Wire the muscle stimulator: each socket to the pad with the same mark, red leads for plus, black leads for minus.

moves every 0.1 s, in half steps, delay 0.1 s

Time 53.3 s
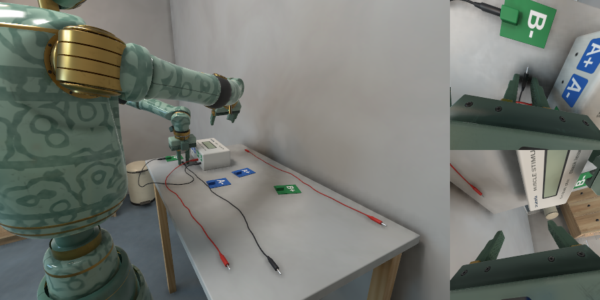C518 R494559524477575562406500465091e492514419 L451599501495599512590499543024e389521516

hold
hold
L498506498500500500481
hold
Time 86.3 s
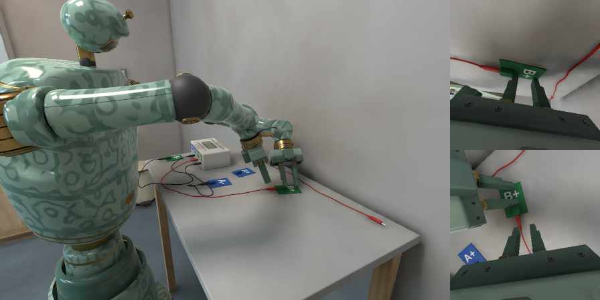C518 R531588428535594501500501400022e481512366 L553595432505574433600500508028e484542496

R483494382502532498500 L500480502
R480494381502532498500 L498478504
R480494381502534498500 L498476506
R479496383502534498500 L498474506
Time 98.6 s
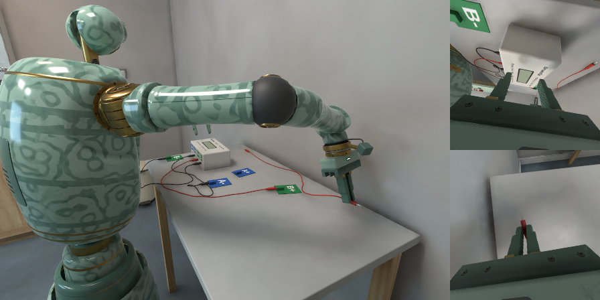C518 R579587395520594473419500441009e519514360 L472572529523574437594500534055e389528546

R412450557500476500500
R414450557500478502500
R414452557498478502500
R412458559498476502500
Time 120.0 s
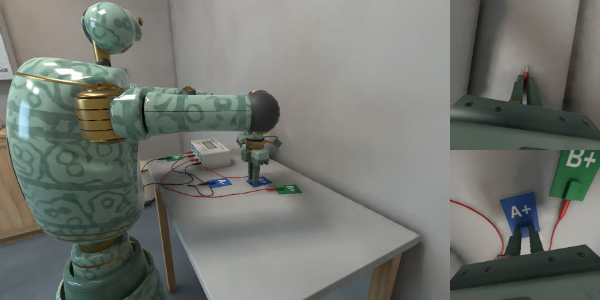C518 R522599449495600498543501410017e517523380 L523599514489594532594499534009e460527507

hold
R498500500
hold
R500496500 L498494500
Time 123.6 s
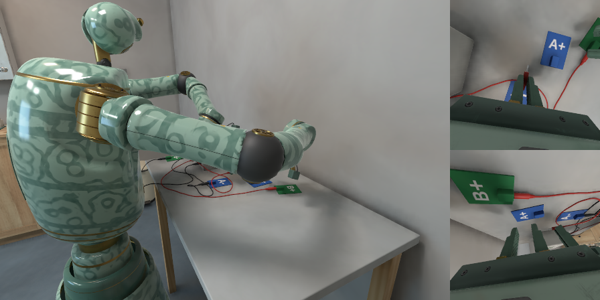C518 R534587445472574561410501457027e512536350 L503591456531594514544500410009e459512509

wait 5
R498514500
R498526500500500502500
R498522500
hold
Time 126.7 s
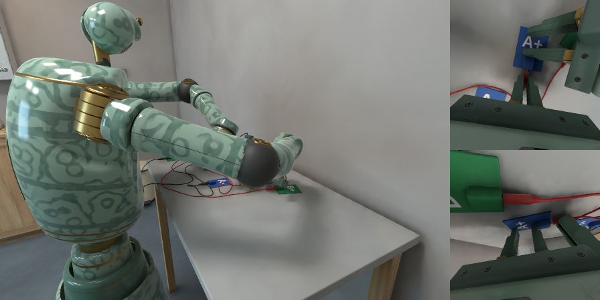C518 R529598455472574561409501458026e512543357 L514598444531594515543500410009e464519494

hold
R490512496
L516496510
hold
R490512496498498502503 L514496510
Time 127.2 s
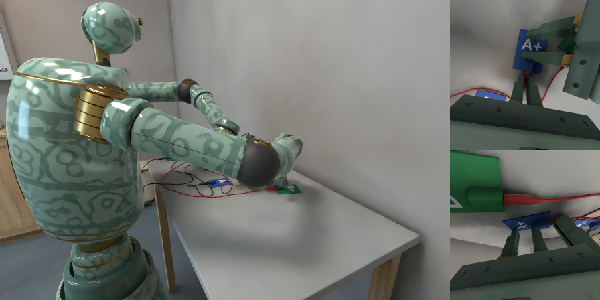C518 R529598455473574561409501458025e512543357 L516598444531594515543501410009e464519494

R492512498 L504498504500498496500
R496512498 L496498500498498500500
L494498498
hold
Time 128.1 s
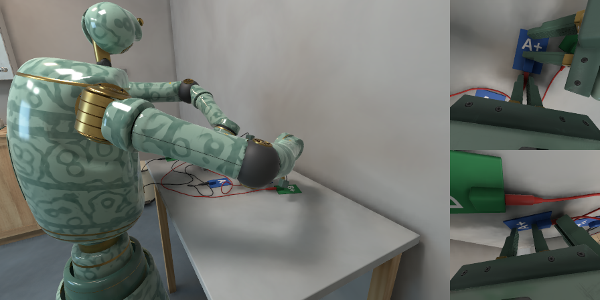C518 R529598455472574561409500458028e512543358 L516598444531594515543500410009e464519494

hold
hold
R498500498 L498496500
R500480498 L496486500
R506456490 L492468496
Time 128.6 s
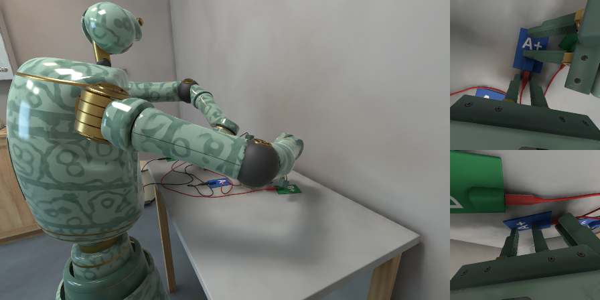C518 R529598455472574561409500458028e512543358 L515598444531594515543500410022e464519494

R511432474 L482446493
R509426456500500500503 L466434497500500500506e493456518
R500424442 L452428509e487450534
R492428434500500500504 L443428522500500500507
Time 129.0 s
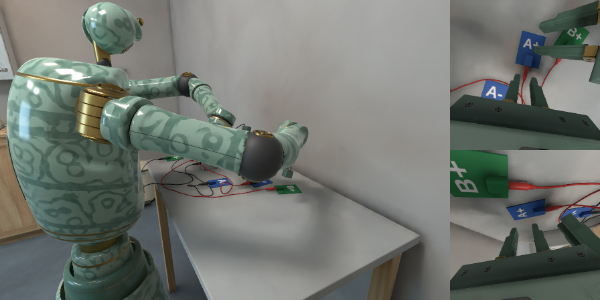C518 R531587450472575560409500458031e513537353 L511588443531594515543500410028e463512497

R486430428 L437430530
R484438432500498500503 L439438530500500502504
R486450442 L449450526
R491466462 L467468519
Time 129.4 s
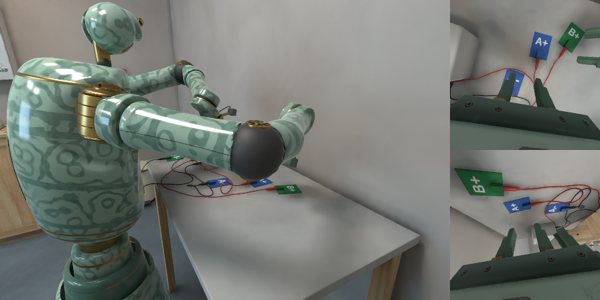C518 R529572436472575561409501458038e509530339 L499574449532594514543499410039e458501506

R495484482 L484486508
hold
hold
hold
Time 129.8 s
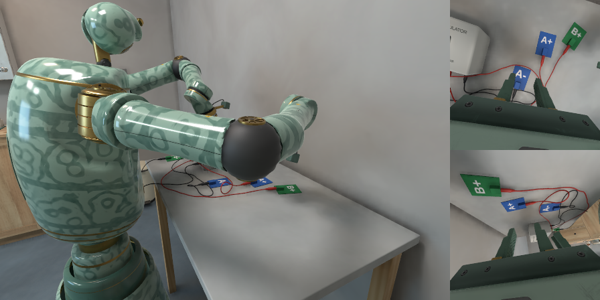C518 R528568431472575560410501457038e507528334 L495570451531594514543500410039e456497509

hold
hold
hold
hold
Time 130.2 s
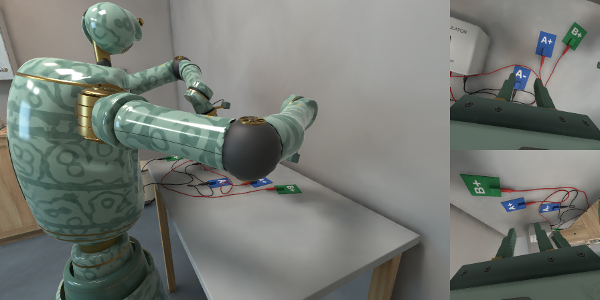C518 R528568431472575560410500457038e507528335 L495570451531594514543500410039e456497509

hold
hold
hold
hold
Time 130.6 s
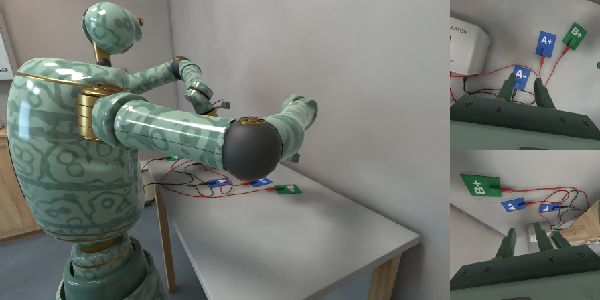C518 R528568431472575560410500457038e507528335 L495570451531594514543500410039e456497509

done
